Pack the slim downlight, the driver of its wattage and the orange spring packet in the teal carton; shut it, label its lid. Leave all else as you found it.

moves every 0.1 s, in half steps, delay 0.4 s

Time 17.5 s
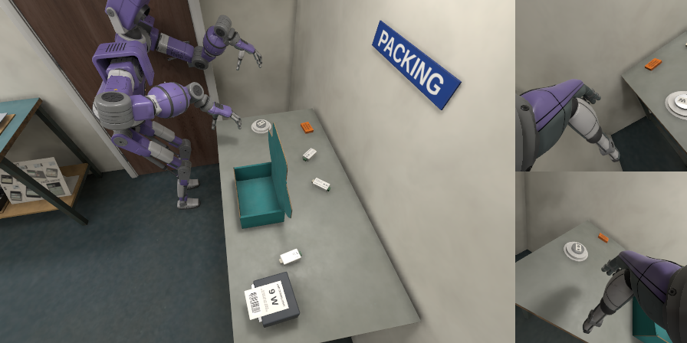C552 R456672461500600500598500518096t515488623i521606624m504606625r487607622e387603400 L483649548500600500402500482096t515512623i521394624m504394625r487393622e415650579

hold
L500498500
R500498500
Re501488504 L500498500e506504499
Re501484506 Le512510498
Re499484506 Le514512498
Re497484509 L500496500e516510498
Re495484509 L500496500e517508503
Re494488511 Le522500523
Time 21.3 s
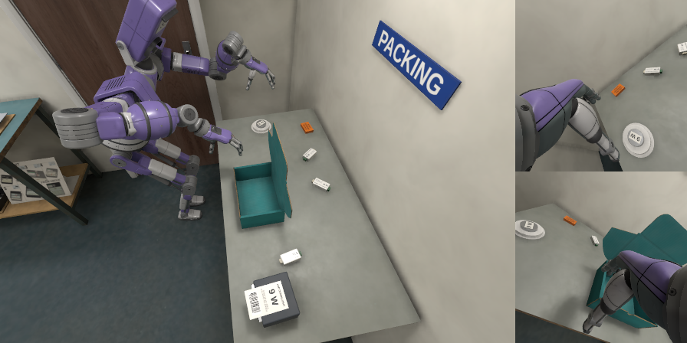C552 R461666410502600500600498505096t515488623i521606624m504606625r487607622e379593365 L499648493500600500400500495096t515512623i521394624m504394625r487393622e445650540

B508466483
B507467484
B507469485
B506472486
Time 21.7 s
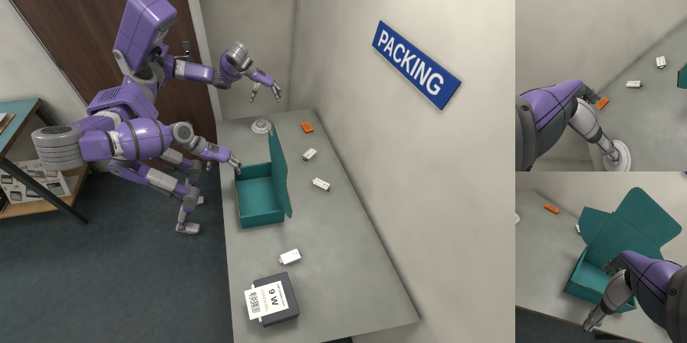C552 R461666387502600500600498499096t515488623i521606624m504606625r487607622e377593347 L503648468500600500400500501096t515512623i521394624m504394625r487393622e452650518

B506474487
B505477488
B504480490
B504484492
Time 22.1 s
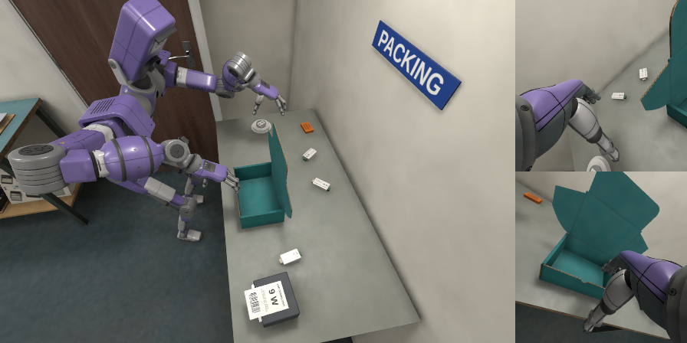C552 R460666368502600500600498495096t515488623i521606624m504606625r487607622e374593332 L506648447500600500400500505096t515512623i521394624m504394625r487393622e458650500

B503488494
B502491496
B501495497
hold
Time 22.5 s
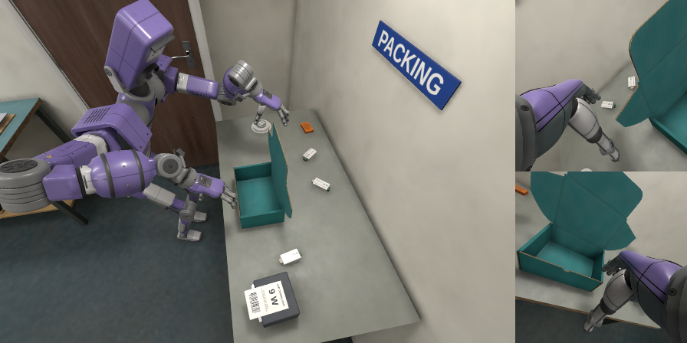C552 R458666356502600500600498491096t515488623i521606624m504606625r487607622e371593322 L507648433500600500400500509096t515512623i521394624m504394625r487393622e461650487

hold
R500548502
hold
hold
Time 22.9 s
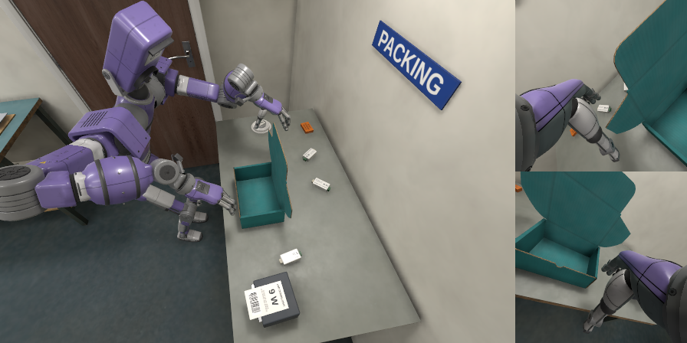C552 R458666352502600500600498490096t515488623i521606624m504606625r487607622e371593320 L507648429500600500400500510096t515512623i521394624m504394625r487393622e461650484

hold
hold
hold
hold
